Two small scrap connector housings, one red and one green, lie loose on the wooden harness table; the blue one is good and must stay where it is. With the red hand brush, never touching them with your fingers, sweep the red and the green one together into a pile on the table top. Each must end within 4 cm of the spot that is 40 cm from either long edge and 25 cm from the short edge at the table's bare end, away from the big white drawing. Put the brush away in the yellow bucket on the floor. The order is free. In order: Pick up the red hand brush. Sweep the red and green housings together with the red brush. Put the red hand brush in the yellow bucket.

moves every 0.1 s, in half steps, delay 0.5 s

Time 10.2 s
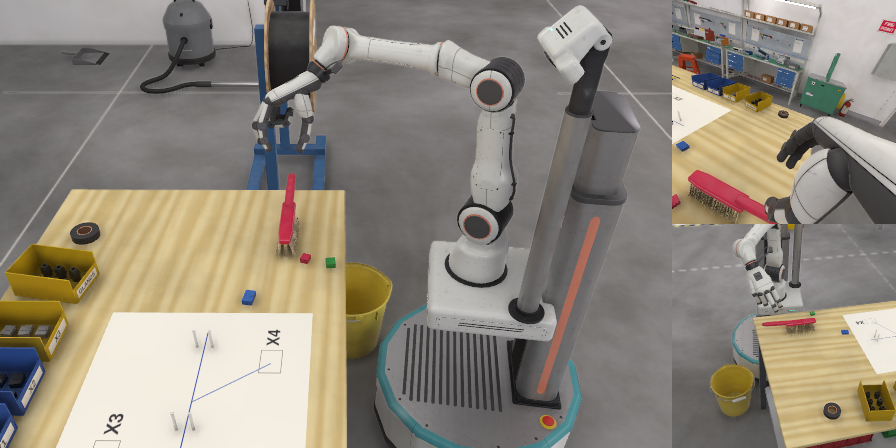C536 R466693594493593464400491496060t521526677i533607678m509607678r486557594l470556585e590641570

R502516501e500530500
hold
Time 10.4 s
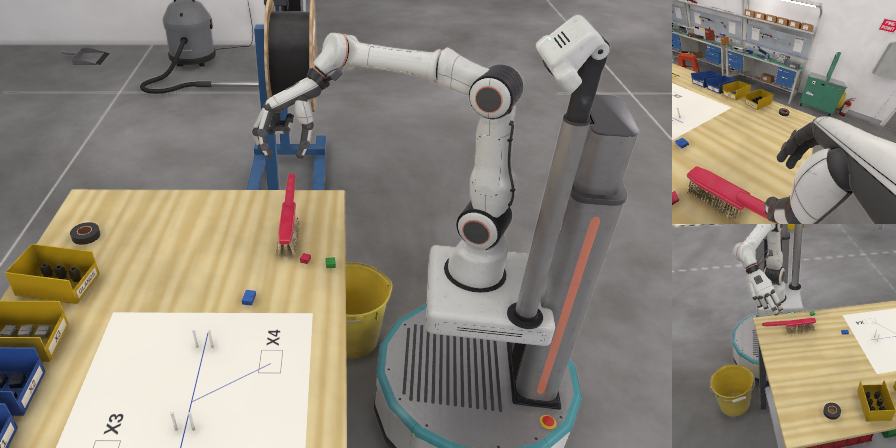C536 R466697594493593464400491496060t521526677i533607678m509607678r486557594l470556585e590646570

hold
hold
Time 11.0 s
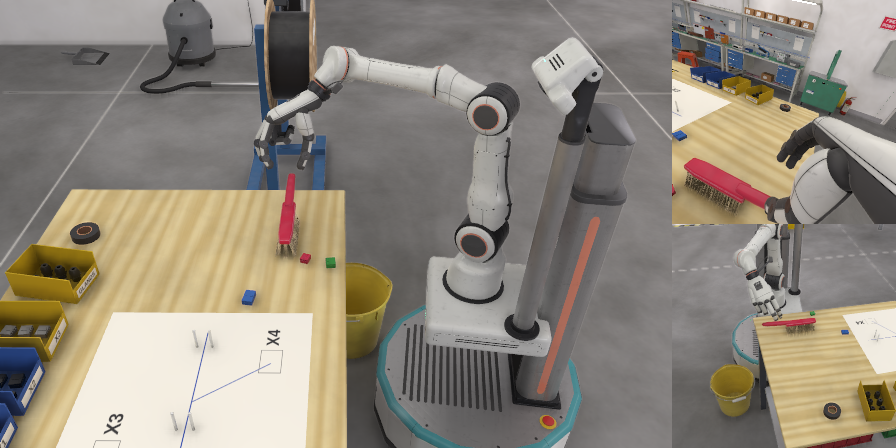C536 R466703594493593464400491496060t521526677i533607678m509607678r486557594l470556585e590654570

R515548478t501512498i500495499m500495498r500501497l500500498
R516562474t500502500i500496500m500497500r500501500l500499500
R511564476t501506499i500497500m500496499r500500499l500500499
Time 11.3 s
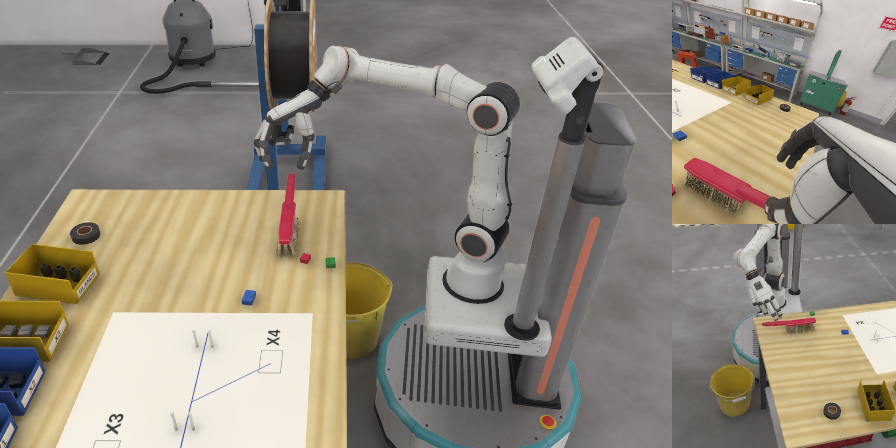C536 R466703594493593464400491496060t521526677i533607678m509607678r486557594l470556585e590654570

R504554484t500496501i500500501m500500501r500500502l500500501
R501542492r500500501
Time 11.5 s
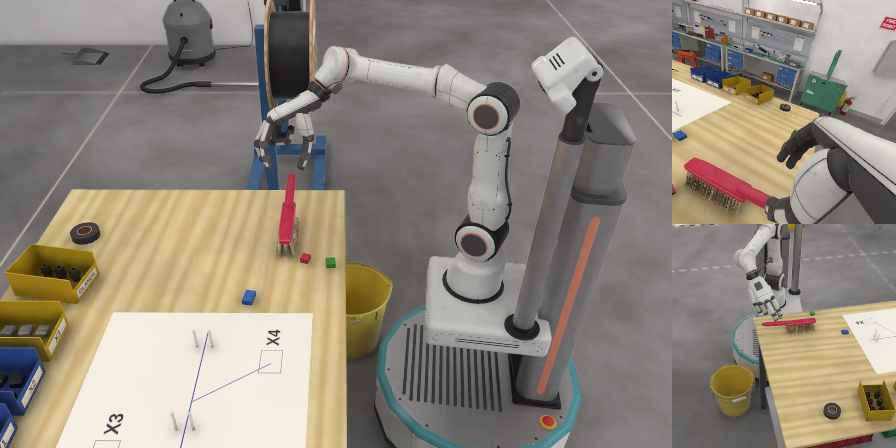C536 R466705593493593464400491496057t521528677i533606678m509606678r486557594l470556585e591654570

R500532496
R501516496
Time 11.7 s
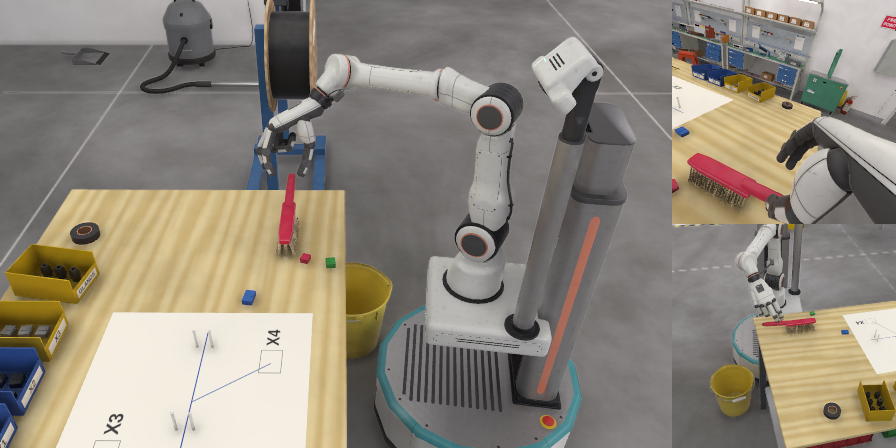C536 R468711591493593464400491496048t522534676i533604677m509603677r486557592l470556584e593654568

hold
hold
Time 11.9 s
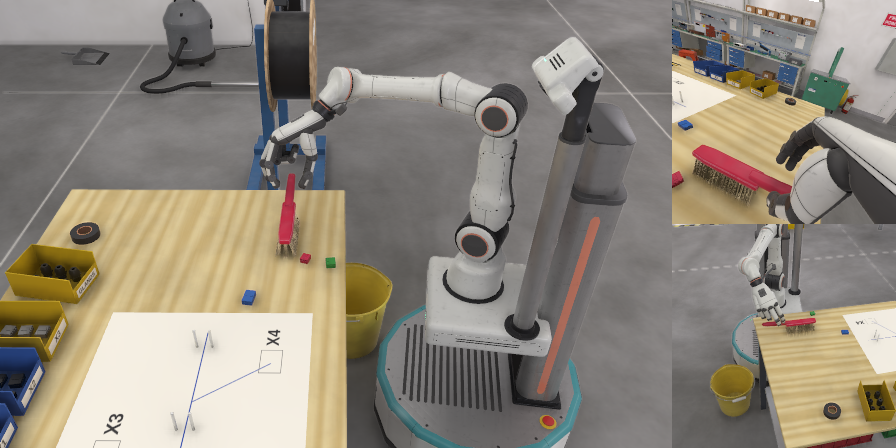C536 R469718588493593464400491496046t522535676i533602678m509601677r486557593l470555584e594654568

hold
Rt500503500i500496500m500497500
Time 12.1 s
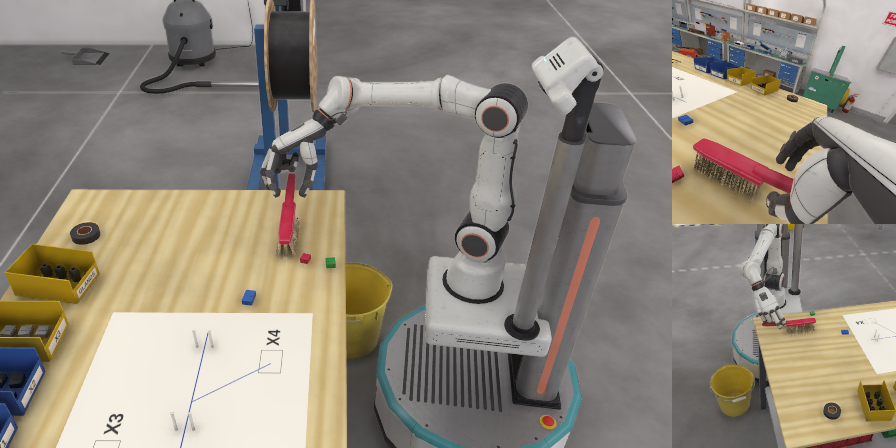C536 R468722587493593463400491496050t522532677i533603678m509602678r486557594l469556585e594654568

Rt500505500i500494500m500495500
Rt500505500i500494500m500495500
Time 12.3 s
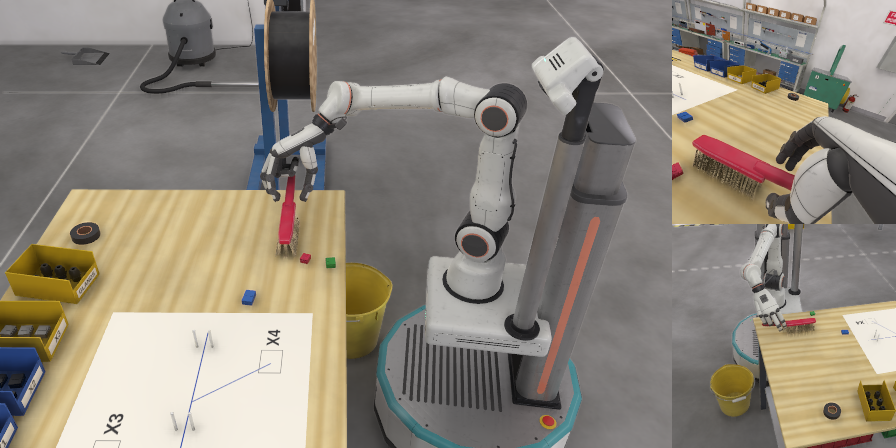C536 R468724587493593464400491496050t522531677i533603678m509602678r486557594l469556585e594654568

Rt500504500i500494500m500495500
Rt500504500i500494500m500495500
Rt500504500i500494500m500495500
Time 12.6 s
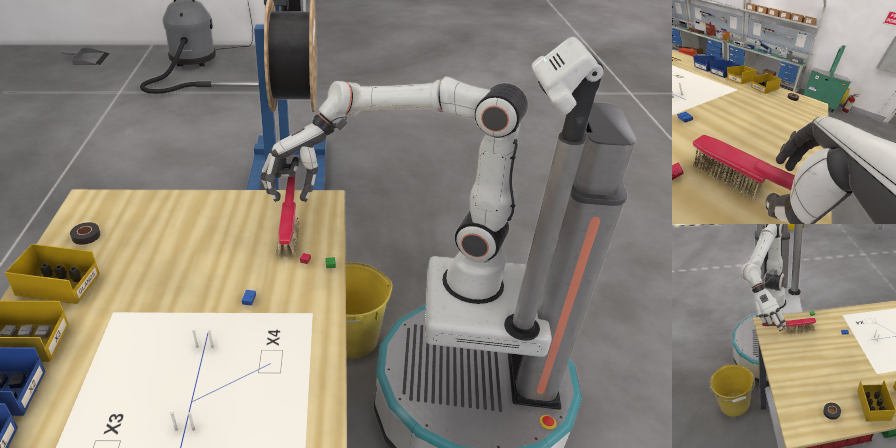C536 R468724587493593464400491496050t522531677i533603678m509602678r486557594l469556585e594654568

Rt500504500i500494500m500495500
Rt499505500i500494500m500495500
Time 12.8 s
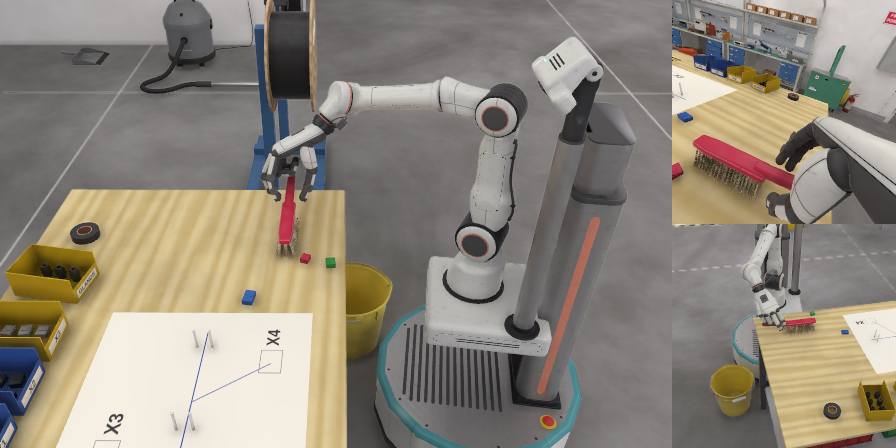C536 R468724587493593464400491496042t522535677i533598678m509599678r486557594l469556585e594654568

Rt499505500i500494500m500495500
Rt500505500i500493500m500495500
